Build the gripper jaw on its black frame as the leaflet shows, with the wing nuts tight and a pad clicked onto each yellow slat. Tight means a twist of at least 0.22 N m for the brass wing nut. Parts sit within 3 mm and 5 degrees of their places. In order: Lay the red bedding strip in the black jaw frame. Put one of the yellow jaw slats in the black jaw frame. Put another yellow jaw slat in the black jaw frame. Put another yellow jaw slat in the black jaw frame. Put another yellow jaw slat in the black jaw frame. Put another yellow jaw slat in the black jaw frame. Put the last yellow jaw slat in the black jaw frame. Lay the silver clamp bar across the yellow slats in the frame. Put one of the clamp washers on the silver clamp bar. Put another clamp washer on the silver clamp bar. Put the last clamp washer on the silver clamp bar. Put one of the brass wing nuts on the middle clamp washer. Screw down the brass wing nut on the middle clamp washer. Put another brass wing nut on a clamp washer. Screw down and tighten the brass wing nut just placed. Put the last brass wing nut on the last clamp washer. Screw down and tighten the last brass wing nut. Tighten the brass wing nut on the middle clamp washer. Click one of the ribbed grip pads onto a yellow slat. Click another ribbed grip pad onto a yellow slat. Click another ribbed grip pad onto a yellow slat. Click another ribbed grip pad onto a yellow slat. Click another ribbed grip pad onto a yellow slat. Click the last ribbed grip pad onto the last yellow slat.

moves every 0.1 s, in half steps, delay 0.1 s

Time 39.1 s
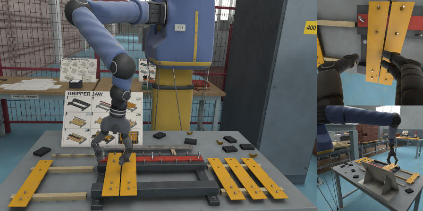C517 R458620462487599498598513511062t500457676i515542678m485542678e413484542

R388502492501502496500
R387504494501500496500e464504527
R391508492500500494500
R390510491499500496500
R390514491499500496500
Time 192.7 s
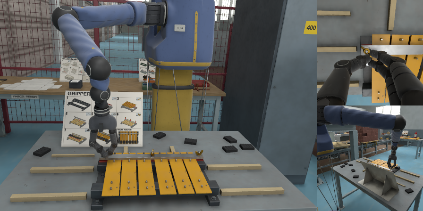C517 R452625482504600508600496505000t500491676i515508678m485504677e394492557

Rt500499500i500501500m500501499
Rt500498500i500502500m500502500
Rt500496500i500504500m500504500
Rt500495500i500504500m500505500
Rt500485501i500513500m500515501
Rt500476500i500518500m500521501
Rt500482500m500518501
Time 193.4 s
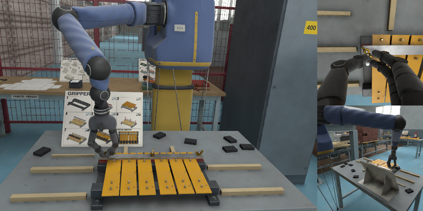C517 R451625483504600508600496505013t500480676i515517678m485514677e394492557

Rt500493500
hold
Rm500502500
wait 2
R501494501
R501492501
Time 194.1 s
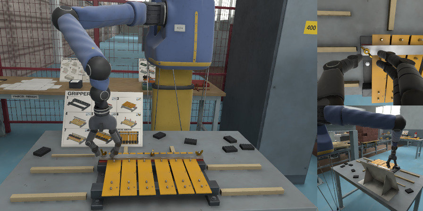C517 R451625483504600508600496505038t500469676i515529678m485529678e394492557

R501490501
hold
R501496504
hold
hold
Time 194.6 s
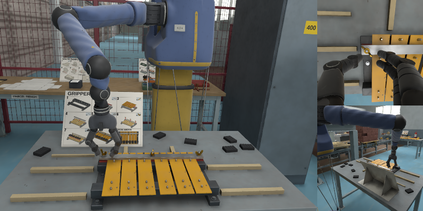C517 R451624483504600508600496505038t500469676i515529678m485529678e394491557

R501498518497494500500
R501498538496486501500
R505498551493480501500e477492520
R514498554493476501500
R528498543496474501500
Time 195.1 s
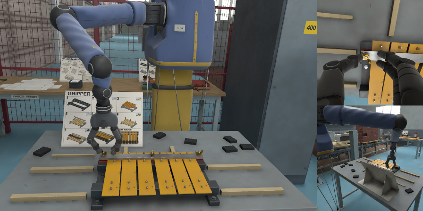C517 R452624489502600505599497514039t500468677i515529678m485529678e390490561

R544498527497474500500t500502500
R547498502496476501500
R541498482496476501500t500504499
R521496468496474501500
R500496460496474501500
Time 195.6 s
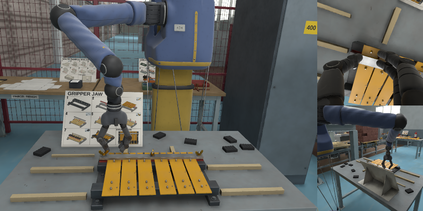C517 R460625493500600502593499536038t500468677i515529678m485529678e392490559

R476498467497474500500
R458498483499474499500t500498501
R449498505499474499500
R452498525499474501500t500496502e473486524
R466496545499474501500t500496501e472486525
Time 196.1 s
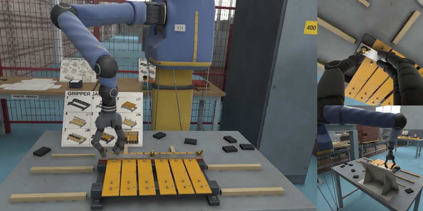C517 R454625486500600500581500558035t500472676i515529678m485529678e391489559

R487496555500476500500t500497501e473496527
R510498552500476500500t500499500
R529498541500474500500
R541498521501474501500t500503499
R544496499500476500500t500504499
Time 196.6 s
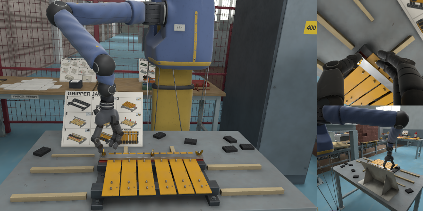C517 R452625498499600499565501576042t500465678i515529678m485529678e385486565

R537496475501474499500t500504499
R517498461501474499500t500503499
R492496458500474500500
R471496464500474500500t500498500
R455496483500474500500t500496501
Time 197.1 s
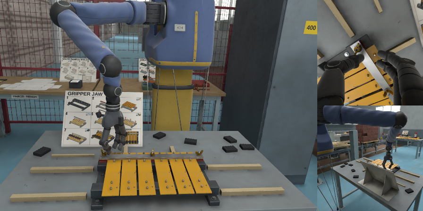C517 R457625492499600500546501589034t500473675i515529678m485529678e391486559

R446498502497476500500e480490517
R452498525497476500500t500496501
R464496544500474500500t500498501
R488496551500474500500
R511496548500474500500
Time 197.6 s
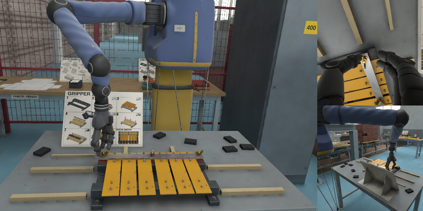C517 R446625493500600499523501597040t500466677i515529678m485529678e385483565

R529496533501476501500t500503500
R542498514501476501500t500504499
R544498490500474500500
R533498471500474500500t500502499
R510496456500474500500
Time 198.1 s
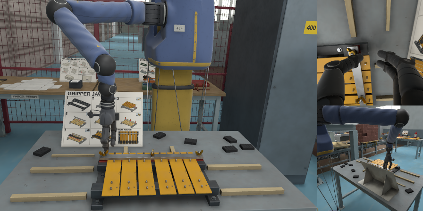C517 R452625499499600499500501600036t500471676i515529678m485529678e385483564

R490498453500474500500t500498501e524494476
R468498464500474500500t500496501
R453496478500474500500
R448498504500476500500t500496501
R452496525499476499500
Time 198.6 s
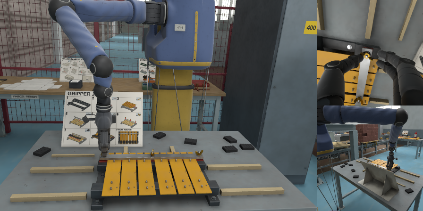C517 R448625489500600500475500597038t500469677i515529678m485529678e389481561

R469496539497476500500
R490496547499474501500t500503499
R515496541501474501500t500504499
R535498530500476500500t500505499
R545498509500474500500t500504499e523498475
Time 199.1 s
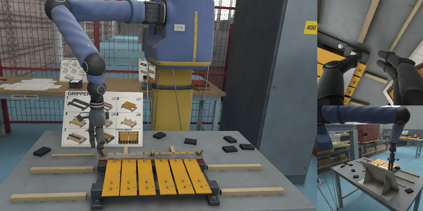C517 R441625498500600499453501588040t500467677i515529678m485529678e382480567

R544498488500474500500
R531496463500474500500
R510498453500474500500t500497501
R492498458500476500500t500496501
R478498466500480500500t500495501
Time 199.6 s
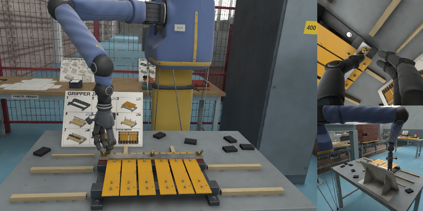C517 R449626492500600499434501575034t500473676i515529678m485529678e388479561

R472496480500484500500
R472496491499488501500
R475496500499490501500
R484496501500492500500t500501500i500496500m500496500
R518496499500496500500t500505499i500498500m500498500
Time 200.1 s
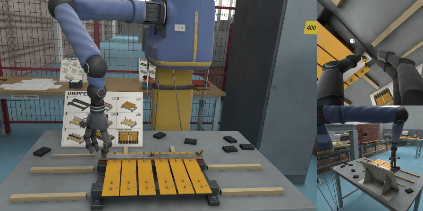C517 R443626487500600499423501564043t500464677i515529678m485529678e389479560

R548496497t500513496i500493498m500493498e530502470
R544496499t500520494i500488496m500488496
Rt500521493i500484495m500484495
R504496504t500497503i500502502m500502502
Rt500494503i500504502m500504502
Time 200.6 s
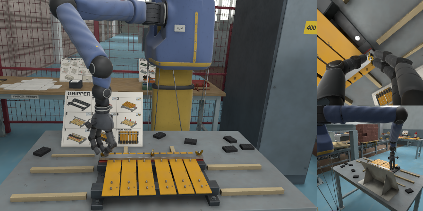C517 R449626486500600499422500562012t500483672i515517675m485517675e392478557

R503498503500498500500t500494505i500503504m500507503
R503500503500484500500
R503500503500472500500t500502501i500497501m500502501
R503498503500466500500t500505500i500495500
R503498506499466501500t500505500i500494500e501510499
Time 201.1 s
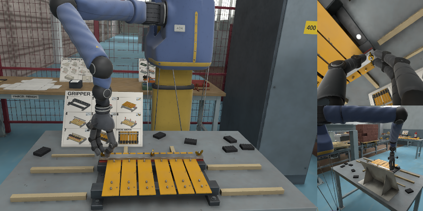C517 R449626486500600499415500553020t500478677i515519678m485523678e393478557

R501498504499478501500t500505500i500494500
Rt500505500i500494500
Rt500501500i500494500
Rt500506498i500495498m500495499
Rt500517492i500486493m500486496
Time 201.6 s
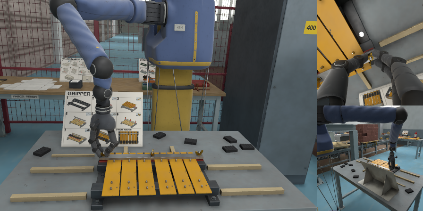C517 R449626486500600499408500539012t500484677i515513679m485523678e393478557

Rt500527485i500478488m500479492
Rt500528484i500476487m500481492
Rt500524487i500474487m500482492
Rt500519490i500473486m500482492
hold
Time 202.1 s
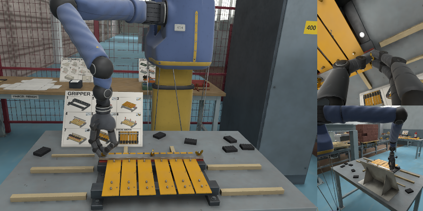C517 R449626486500600499408500539000t500493672i515511678m485515676e393478557

R501498504500506500500
R500498506500536500500t500520490i500474487
R500500506500570500500
R500500506501588501500i500477488m500480491
R500500506501592501500i500479489m500478490e499522504
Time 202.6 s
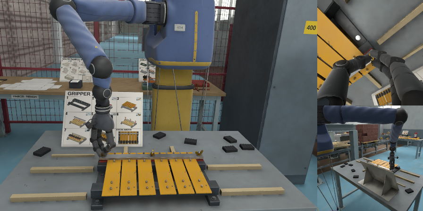C517 R449626486500600499426501568000t500491673i515507677m485517677e392480558

R501502507500592500500
R501502507500594500500
R501500507501594501500e500524500
R501502507501594501500
R504500507501592501500
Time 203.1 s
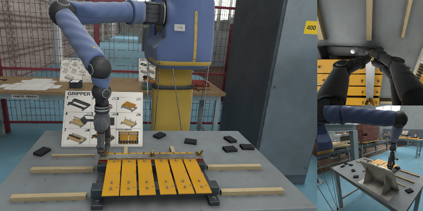C517 R448626486499600500501500600000t500491673i515507677m485517677e390485560

R504502507501592501500i500481489m500477489
R504502507500594500500e501518501
R504502507500594500500
R506502506501594501500
R506502506501594501500
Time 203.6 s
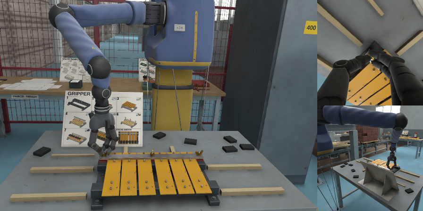C517 R448626487499600500575500566000t500491674i515506677m485517677e388489562

R506502506500594500500
R506502506500590500500e500516503
R506502503500572500500
R506502503500550500500t500521489i500483491m500476488
R506502503500528500500
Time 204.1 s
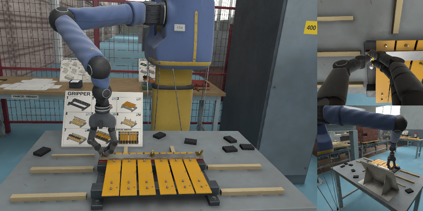C517 R448626488499600501600501499000t500490674i515504676m485519677e388493563

Ri500486493m500473487
hold
R503502503
hold
R503502503500514500500
R503502503500520500500
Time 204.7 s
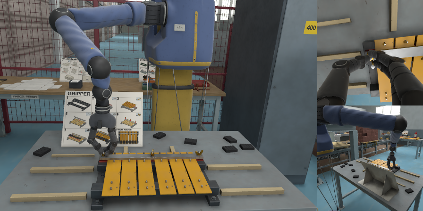C517 R448626488499600501600501492000t500489674i515503675m485520677e388494563

R503502503500524500500i500488494
R504502504500524500500m500470486
Ri500490495m500469485
hold
R503504506500508500500
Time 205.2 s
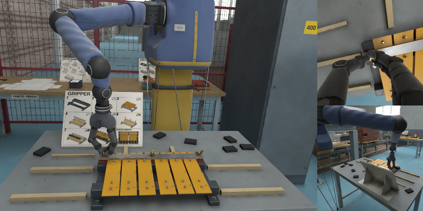C517 R448626487500600501598501481001t500488675i515502675m485522677e388494563

Ri500492496m500468484
R503504506500508500500
R503504506500512500500
R503504506500518500500
R503504506500520500500
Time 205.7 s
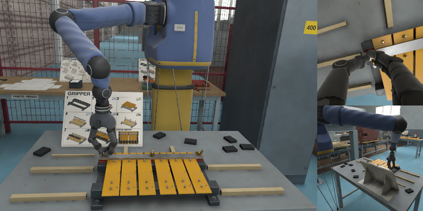C517 R448626487500600501598500478001t500488675i515502675m485523677e387495564

R504504507500520500500i500493496m500466483
hold
Ri500494497
hold
hold
R503504509501492499500t500512495i500497499m500481493
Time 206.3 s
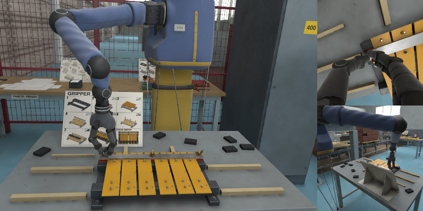C517 R448626487500600500595500470001t500488675i515501675m485523677e387495564

R503504509501480499500t500499500i500499500m500499500
R503504509500476500500t500498500i500501500m500501500
R503504509500476500500t500497500i500502500m500503500
R501504507501484501500t500497500i500504499m500504500
Rt500490501i500514501m500509501
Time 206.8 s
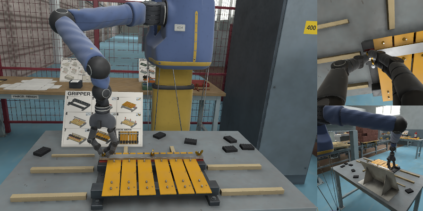C517 R449626487500600501599500489007t500485675i515504676m485525677e387495564

Rt500484501i500525502m500511501
Rt500485501i500521502m500507500
Rt500493501i500513502m500501500
Rm500496500
R500492503m500494500
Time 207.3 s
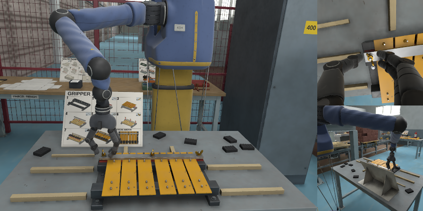C517 R449627488500600501599501490039t500469676i515528678m485534678e388495563

R500478503e499486499
R503462503499498499500t500504500i500496500
R506458503499486499500t500505500i500495500m500496500
R507466504500474500500t500505500i500495500m500496500
R514472503501466501500t500503500m500496500
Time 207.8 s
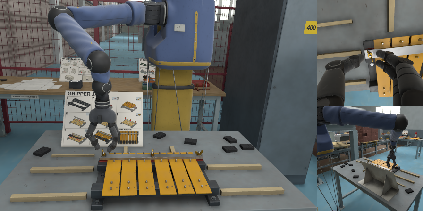C517 R449620488500600500600500497030t500474677i515525678m485527678e386491565

R518476502500462500500t500501500m500500501
R523480503500462500500t500504499i500496499m500498500
R523482506500462500500t500501500i500499500m500498500
R524482504500462500500
R524484504500462500500i500501500
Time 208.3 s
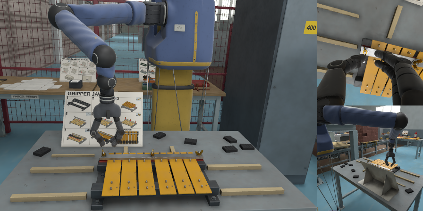C517 R454615488500600500595500531023t500477676i515521678m485524678e387488563

R527486504500462500500t500499500i500501500m500499500e513492487
R527488504500462500500e513492487
R530490504500462500500e513494487
R528492506500462500500e513498487
R527490504500462500500e514494486
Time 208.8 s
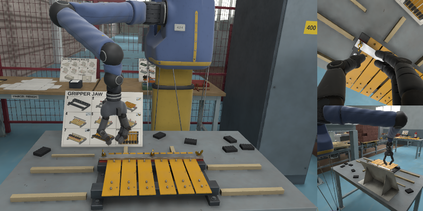C517 R461613489500600500578500563024t500476676i515522678m485523678e390486560

R527490504500462500500
R530492504500462500500
R530492504500462500500
R530494504499462499500
R528494506499462499500
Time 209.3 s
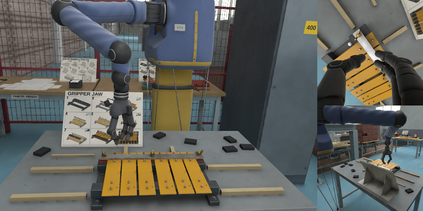C517 R468611489500600500551500586024t500476676i515522678m485523678e394484556

R528494506500462500500
R530494504500464500500
R530496504500464500500e520496483
R528496503500462500500e520494483
R528496503500462500500e517494486
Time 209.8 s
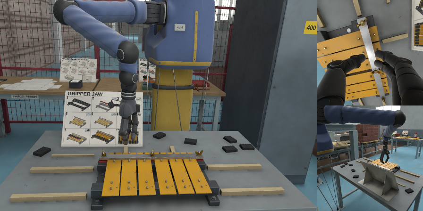C517 R475610490500600500517500598024t500476676i515522678m485523678e398483553

R528498506500462500500e514496489
R528498506499462499500
R528498506500462500500
R528500506500462500500
R530500504500462500500
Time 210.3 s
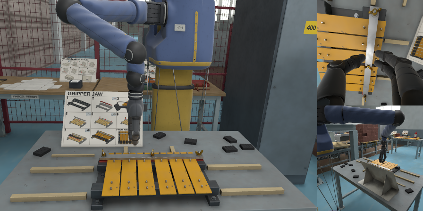C517 R482611490500600500481500598024t500476676i515522678m485523678e402482549

R528500506500462500500
R530500504499462499500
R528502506499462499500
R528502506500462500500e520496486
R527502504500462500500e526494483
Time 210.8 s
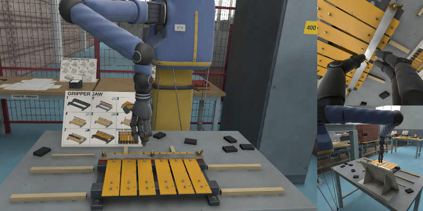C517 R490612491500600500448500585024t500476676i515522678m485523678e407481546

R527504504500462500500
R528504503499462499500
R527510507499462501500
R524508504499462501500
R524510504500462500500
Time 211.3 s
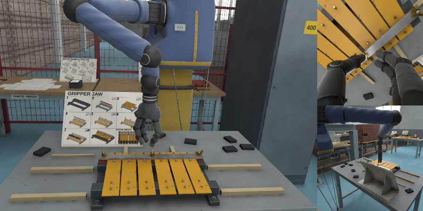C517 R497614491500600499421500561024t500476676i515522678m485523678e413480541

R524514504500462500500
R521514504499464499500
R516518504499464499500e514502492
R510520504500464500500
R507510501500478500500
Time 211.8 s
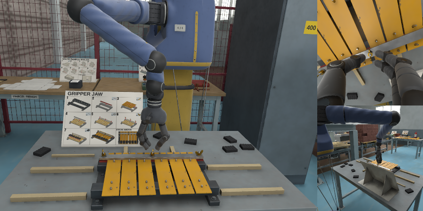C517 R502620492500600499405500530024t500476676i515522678m485523678e418480538

hold
hold
R501498504500500500500
hold
R500506503
R500516503
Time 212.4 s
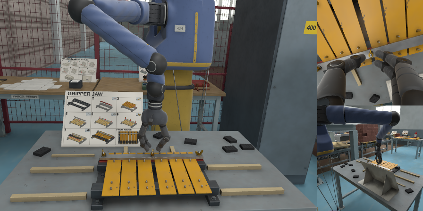C517 R502621492500600499403500524024t500476676i515522678m485523678e420481537

R500522503
R501520501t500504500i500496500m500496500e510510496
R503514503t500505500i500495500m500495500
R503508503i500495500
Rt500505500i500495500m500495500
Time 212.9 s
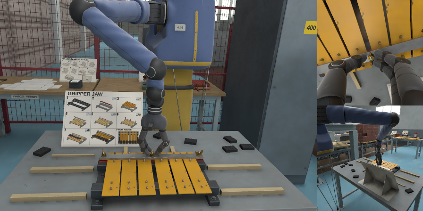C517 R502626492500600500403500524017t500480676i515519678m485519678e421483537

Rt500505500i500495500m500495500
Ri500495500m500495500
Rt500499500i500495500m500495500
Rt500499500i500495500m500499500
Ri500495500
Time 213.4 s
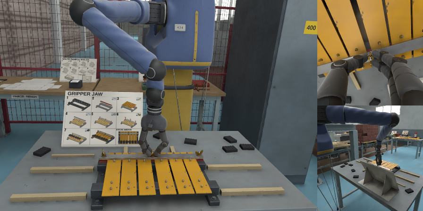C517 R502627492500600499403500524008t500483677i515512678m485514679e421483537

Rt500502499i500500499m500498499
Rt500513495i500492496m500489496
R503496503500508500500t500523489i500484492m500481492
R503496503500542500500t500530484i500477488m500475488
R500496503499580501500t500527486m500475488
R499500504499600501500t500520489i500478488m500472485
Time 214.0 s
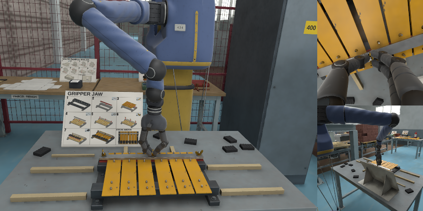C517 R502626492500600499407500536000t500491673i515508677m485514679e420484537

R499500504501604501500e491532508
R499500504501602501500
R500500506501602501500
R500500506500602500500e491526508
R500500506499598501500
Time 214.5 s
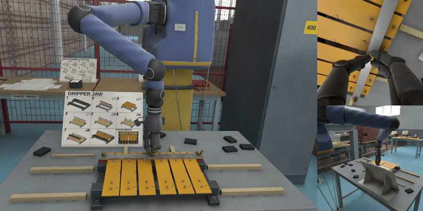C517 R501626492499600500473500596000t500490673i515508677m485514679e418492540

R501500504500598503500
R501500504501598501500t500521490i500481490m500470485
R501500504500600500500
R501500504500598500500m500468484e494524508
R501500504500582500500
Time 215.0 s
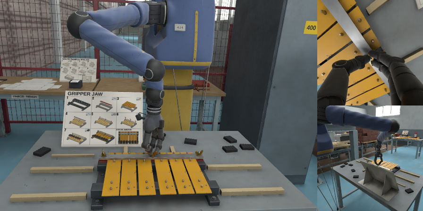C517 R501626493499600500559500581000t500489674i515505676m485516679e416498542

R503502503500560500500t500522489i500484492m500467483
R501502501500534500500
R501502501500516500500
Ri500486492m500466482
hold
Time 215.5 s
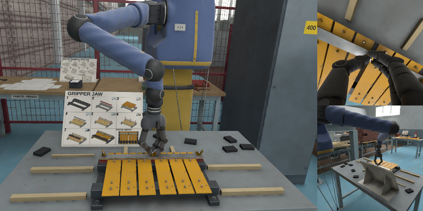C517 R501626493500600501588500548000t500489674i515504676m485517679e415501543

hold
R501502501500512500500
R501502501500524500500
R501502501500530500500
R500502503499532501500i500488494m500468484
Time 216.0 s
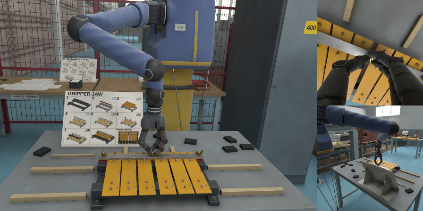C517 R501626493500600501591500541000t500488674i515503675m485518680e415501543

R500502503499526501500
Ri500490495m500465483
hold
Ri500491496
Rt500521489i500492496m500469486
R500502503500500500500t500510496i500497499m500484495
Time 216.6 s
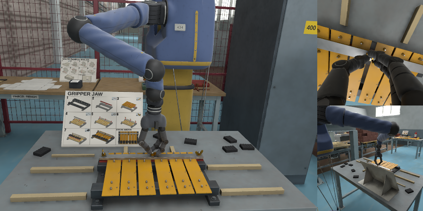C517 R501626493499600501595500531001t500488675i515502675m485521680e415502543

R500502503500490500500t500499500i500500499m500500501
R500502503499484499500t500498500i500501500m500502500e503496497
R500502503499482499500t500497500i500502499m500503499
R500502503500486500500t500496500i500503500m500504499
Rt500489501i500516501m500507499
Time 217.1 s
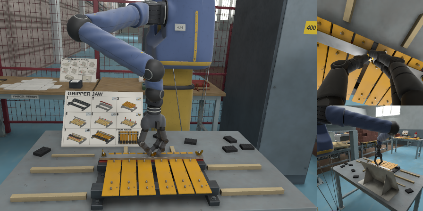C517 R501626493500600501590500544007t500485675i515505675m485523680e415501543

Rt500482501i500525502m500508499
Rt500486501i500521502m500504499
Rt500494501i500511501m500501499
Ri500503501
Rm500499499
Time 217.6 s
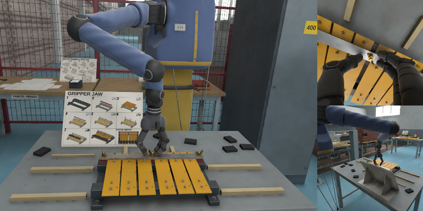C517 R501627493499600501589500545038t500469676i515528677m485530679e415501543

R501484501t500501500
R500464503t500498500i500502500m500502500
R486454506500496500500t500490500i500510500m500510500
R463456511500492500500t500482500i500518500m500519500
R433466515500488500500t500482500i500518500m500518500
